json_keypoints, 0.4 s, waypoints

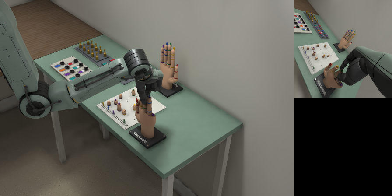R 550 3 182, -1 1 -100, 74 67 0, 7, tips 20 37 148, 24 71 149, 8 55 76, -14 52 67. Base. Camera 74 -1067 1066, 32 73 -60, 91 -41 0
{"arm": {"points": [550.2, 2.1, 302.3, 539.7, -5.8, 182.3, 559.5, 12.0, 182.3], "thumb": [19.6, 37.1, 148.3], "index": [24.0, 71.2, 149.3], "middle": [8.5, 54.5, 75.8], "ring": [-13.5, 51.9, 67.4]}, "base": [0.0, 0.0, 0.000]}

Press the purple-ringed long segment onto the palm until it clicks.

{"arm": {"points": [539.2, 44.8, 322.8, 527.2, 34.6, 202.7, 550.7, 57.1, 202.9], "thumb": [19.6, 33.1, 148.3], "index": [22.0, 77.5, 149.4], "middle": [8.5, 52.5, 83.8], "ring": [-13.5, 49.9, 73.4]}, "base": [0.1, 0.0, 0.000]}
